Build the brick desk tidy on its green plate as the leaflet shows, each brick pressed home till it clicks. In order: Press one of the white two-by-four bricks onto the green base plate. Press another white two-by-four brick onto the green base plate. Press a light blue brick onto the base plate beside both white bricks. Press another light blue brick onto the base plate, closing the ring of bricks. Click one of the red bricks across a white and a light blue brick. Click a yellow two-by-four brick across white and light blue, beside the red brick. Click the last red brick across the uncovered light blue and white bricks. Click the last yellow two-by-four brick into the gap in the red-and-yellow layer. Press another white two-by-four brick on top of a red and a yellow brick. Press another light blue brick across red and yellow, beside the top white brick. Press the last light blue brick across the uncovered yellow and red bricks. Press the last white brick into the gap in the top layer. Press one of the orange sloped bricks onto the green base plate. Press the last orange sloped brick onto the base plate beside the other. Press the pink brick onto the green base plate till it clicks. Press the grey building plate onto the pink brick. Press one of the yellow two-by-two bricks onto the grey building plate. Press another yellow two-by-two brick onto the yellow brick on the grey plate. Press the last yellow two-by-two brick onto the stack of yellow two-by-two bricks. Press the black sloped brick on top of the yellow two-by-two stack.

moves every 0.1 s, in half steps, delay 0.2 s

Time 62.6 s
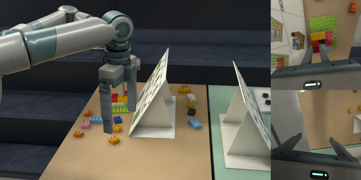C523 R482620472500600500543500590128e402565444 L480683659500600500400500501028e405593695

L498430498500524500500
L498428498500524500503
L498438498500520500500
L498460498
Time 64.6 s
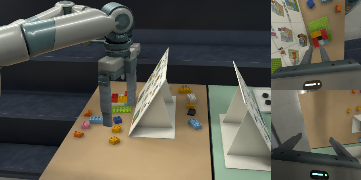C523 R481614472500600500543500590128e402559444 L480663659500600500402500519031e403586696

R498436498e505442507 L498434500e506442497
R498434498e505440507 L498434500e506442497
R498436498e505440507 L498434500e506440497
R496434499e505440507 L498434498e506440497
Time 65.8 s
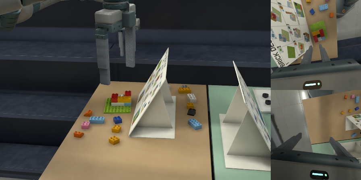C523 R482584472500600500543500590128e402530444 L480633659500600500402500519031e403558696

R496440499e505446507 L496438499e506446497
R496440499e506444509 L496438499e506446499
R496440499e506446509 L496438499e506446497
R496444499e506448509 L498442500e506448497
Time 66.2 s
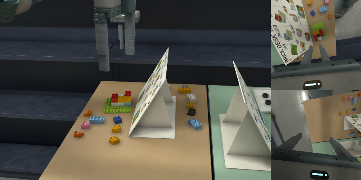C523 R482575472500600500543500590128e402521444 L480624659500600500402500519031e403549696

R496446499e505452507 L498446500e506450497
R496448499e505452507 L498448500e506452497
R496452499e505454505 L496450499e506452499
R496458499e507456503 L496458499e508452499
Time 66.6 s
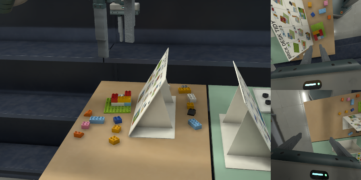C523 R482567472500600500543500590128e401512444 L480616659500600500402500519031e403540696

R496470499 L496470499e510464496
Le510480496
hold
L498494498
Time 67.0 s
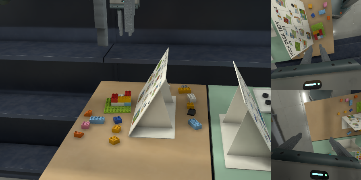C523 R482560472500600500543500590128e402505444 L480609659500600500402500519031e403532696

hold
hold
hold
B500501499
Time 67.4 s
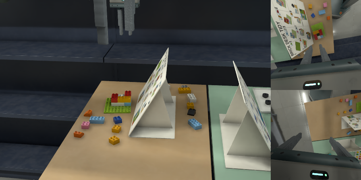C523 R482559472500600500543500590128e402504444 L480608659500600500402500519031e403531696

B497507492
B493516481
B489527468
B486537458
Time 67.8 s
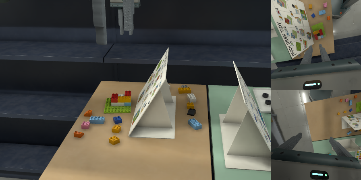C523 R481559471500600500545500589128e401504444 L481608658500600500402500520031e404531696

B484546448
B482553440
B480557435
B479559432
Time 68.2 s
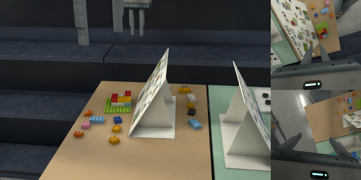C523 R471559469500600500556500583128e390504451 L496608654500600500405500532031e421531701

B479560432
B480558433
B481554438
B483548445
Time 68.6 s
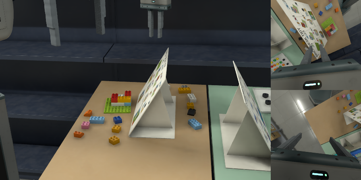C523 R457559467500600500571500571128e374504465 L516608644500600500413500550031e452531704

B486541454
B489531463
B492520475
B496510488
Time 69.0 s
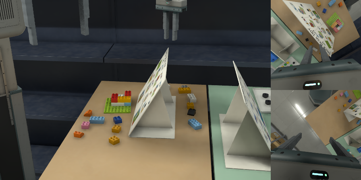C523 R446559468500600500580500559128e362504478 L531608634500600500422500562031e478531702

hold
hold
hold
hold
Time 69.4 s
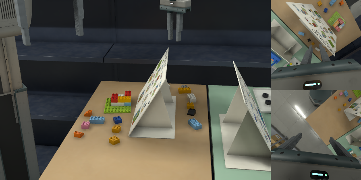C523 R443559467500600500582500557128e359504482 L534608631500600500424500565031e486531701

hold
L509512521500506500500
R494498499 L520526538500512500500
L535542566500522500500
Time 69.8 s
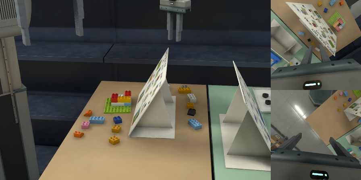C523 R443559468500600500582500557128e359504482 L534608631500600500424500565031e485531701

L549554589500530500500
L558564607499534498500
L561574615499536498500
L559584614500538497500
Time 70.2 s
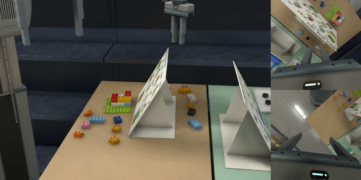C523 R443559467500600500582500557128e359504482 L540615640499600500432500573031e484529703

L551596608500538497500
L542606600500538497500
L532614595502538499500
L527620591502538499500
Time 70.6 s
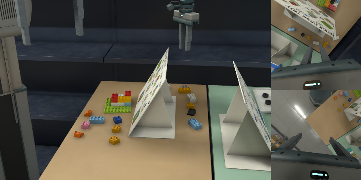C523 R443559468500600500582500557128e359504482 L550629658499600499448500585031e484529703

L522624588502538499500
L519628585500538497500
L517630581500538497500
L513632577500538497500
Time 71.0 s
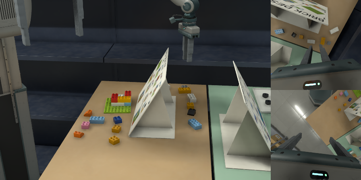C523 R443559467500600500582500557128e359504482 L555648671499600499466500594031e487534700

L510632569503536497500
L507630551503530497500
L504626530503520497500
L501608514500512497500
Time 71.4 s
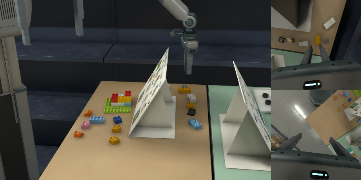C523 R443559467500600500582500557128e359504482 L557669683499600499486501599031e492544693

L497584505
L497552503
hold
hold
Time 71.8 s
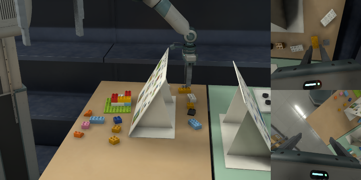C523 R443559467500600500582500557128e359504482 L558686686499600499493501600031e495559684

hold
hold
hold
hold
hold
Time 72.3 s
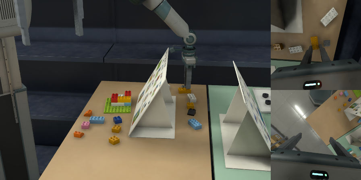C523 R443559467500600500582500557128e359504482 L558688686500600500493500600031e495562683

L496496498
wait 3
L496502498
L496508495
L495514497
L496514498502500499500
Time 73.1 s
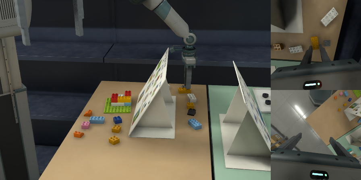C523 R443559467500600500582500557128e359504482 L558688686500600500493500600031e495562683

L496510501
L497504500
L497502500500500500500
hold
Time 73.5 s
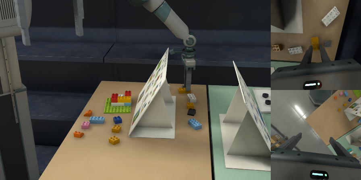C523 R443559467500600500582500557128e359504482 L558690685500600500493500600031e495564682

hold
hold
hold
R497498503
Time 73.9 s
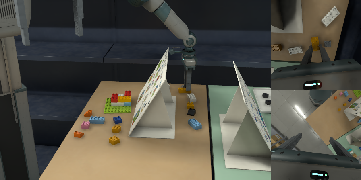C523 R443559467500600500582500557128e359504482 L558690685500600500493500600031e495564682

L496502498500500500469
hold
L496502498
hold
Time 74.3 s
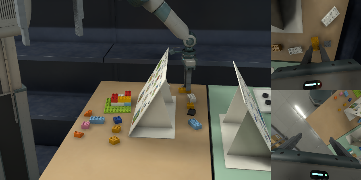C523 R443559467500600500582500557128e359504482 L558690685500600500493500600028e495564681

L491494502
L481476508
L461454521
L438428537500502500500
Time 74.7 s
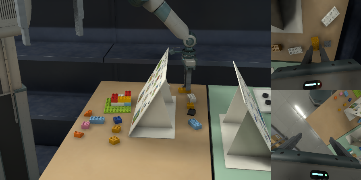C523 R443559468500600500582500557128e359504482 L558690685500600501493499600028e495564682

L415412545
L398406546
L389404541498502501500e450376576
L383406530498504501500
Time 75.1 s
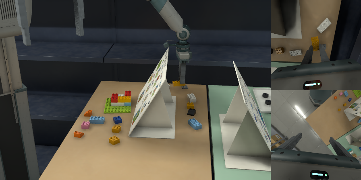C523 R443559468500600500582500557128e359504482 L549681691501600501494499600028e493551691

L379408518
L374410503
L373414486498502501500
L376418464
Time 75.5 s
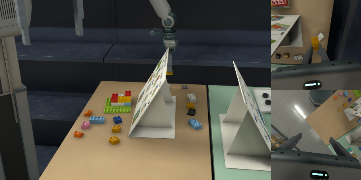C523 R443559468500600500582500557128e359504482 L532666696501600501495499600028e485530702

L380428443500504503500
L388442421
L397464403500504503500
L407490387
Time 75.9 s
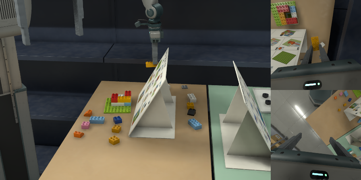C523 R443559468500600500582500557128e359504482 L513654691501600501496499600028e477512705

L413520385498504501500e525524483
L417548390e526566500
L415570407
L408584430497502500500
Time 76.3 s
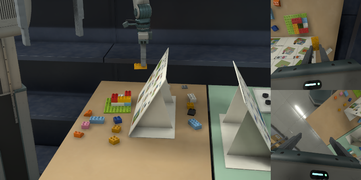C523 R443559467500600500582500557128e359504482 L498653675500600501498499600028e479506701

L401588454
L393584473499504498500
L399574483
L418562491
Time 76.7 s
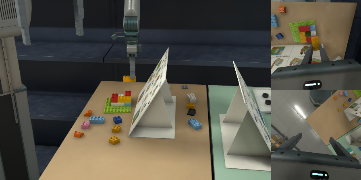C523 R443559468500600500582500557128e359504483 L484666665499600500499500600028e483520702

L443546497
hold
L484512503
hold
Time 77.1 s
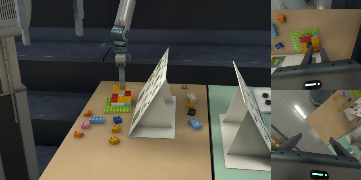C523 R443559467500600500582500557128e359504483 L473675663500600500501500600028e486533700

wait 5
L497500503
hold
hold
hold
